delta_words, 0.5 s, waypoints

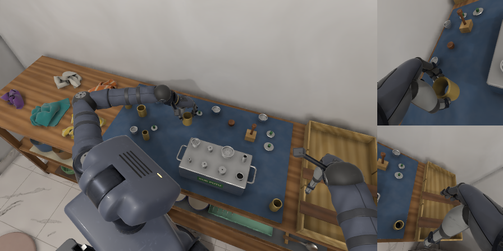R 392 670 290, 0 100 0, 65 0 76, 96, tips 15 -12 123, 21 106 124, 4 106 125, -13 107 122, -28 104 102. L -14 864 689, 0 100 1, -89 1 -47, 41, tips 15 -17 124, 23 -74 126, 6 -73 125, -10 -41 57, -22 -41 52. Base. Camera 1029, -1 81 59, 100 1 0

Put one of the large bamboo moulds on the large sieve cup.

R right 0 L right 85 up 37 near 88 cw 6 close 15t500485497i499507499m500506498r500500500l500499499
